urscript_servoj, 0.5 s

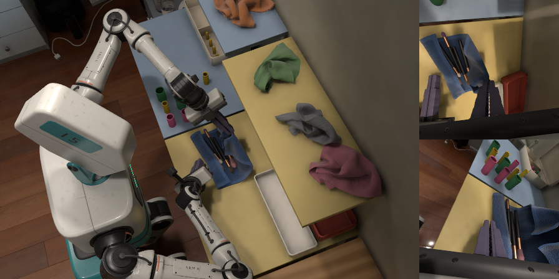R joints 67 27 -106 122 19 -44 18, 354 108 26, 32 69 -65, 88 3 47, 3. L joints 111 48 -107 122 -99 59 -14, 481 116 176, 41 -27 -87, 91 3 42, 4. Torso joints 302. Base. Camera 267 -600 1515, 9 46 -88, 93 -35 -9
servoj([1.1779, 0.4639, -1.8432, 2.1372, 0.3255, -0.7754, 0.3220]) # right
rq_move(250) # right
servoj([1.9402, 0.8450, -1.8755, 2.1275, -1.7271, 1.0274, -0.2484]) # left
rq_move(248) # left
set_torso([0.302])
set_base([0.000, 0.000, 0.0000])

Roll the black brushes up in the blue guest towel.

servoj([1.1781, 0.4630, -1.8432, 2.1376, 0.3262, -0.7769, 0.3222]) # right
rq_move(243) # right
servoj([1.9777, 0.8114, -1.8464, 2.1049, -1.5431, 1.1265, -0.2742]) # left
rq_move(244) # left
set_base([0.000, 0.000, -0.0003])
